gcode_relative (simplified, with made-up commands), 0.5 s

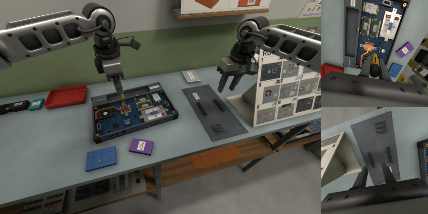R 533 -276 977, 0 0 -100, -17 98 0, 40. L 498 134 1013, 1 -1 -100, -95 -32 -1, 21. Base. Camera 120 -2 1309, 69 -2 -72, -3 -100 0

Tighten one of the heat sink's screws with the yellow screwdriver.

T2 G91 G1 X-1.2 Y-1.1 Z0.3 A-0.1 B0.1 C58.3 S0.0
